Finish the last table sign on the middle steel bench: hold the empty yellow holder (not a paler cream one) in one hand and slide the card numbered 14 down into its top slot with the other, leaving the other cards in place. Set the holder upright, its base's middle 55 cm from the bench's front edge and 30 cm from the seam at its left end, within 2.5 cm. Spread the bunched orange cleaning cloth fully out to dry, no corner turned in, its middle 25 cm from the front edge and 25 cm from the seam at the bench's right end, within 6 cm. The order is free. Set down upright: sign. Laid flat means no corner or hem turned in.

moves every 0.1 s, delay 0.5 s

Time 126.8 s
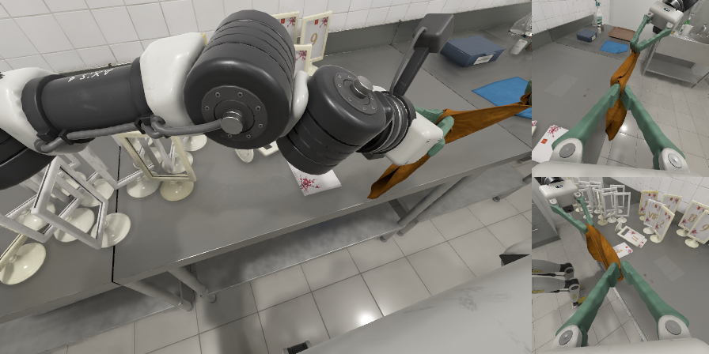C554 R610554335416550520517489598003e670538250 L568557321581538545548500412002e429536297

hold
hold
R501500500 L499500500
hold
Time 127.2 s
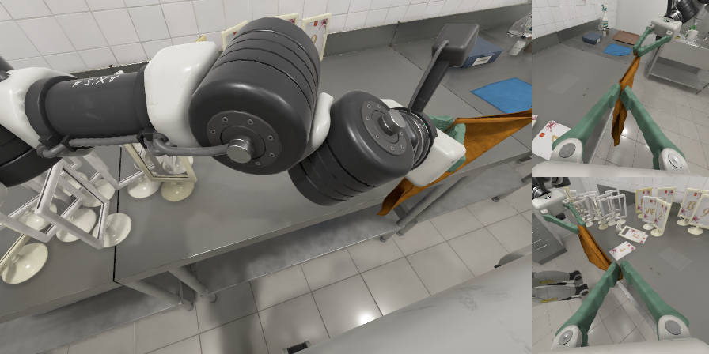C554 R615557333414546521524500597003e670536245 L569556317579536549553500415002e433535298

hold
hold
hold
hold
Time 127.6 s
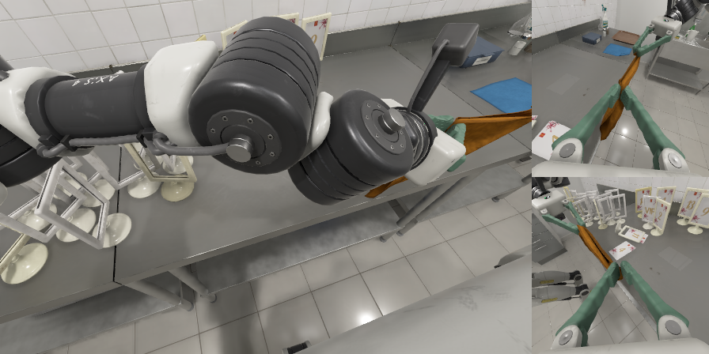C554 R614557333414547521524500597003e670536245 L569556317579536549553500415002e433535298

hold
hold
hold
hold
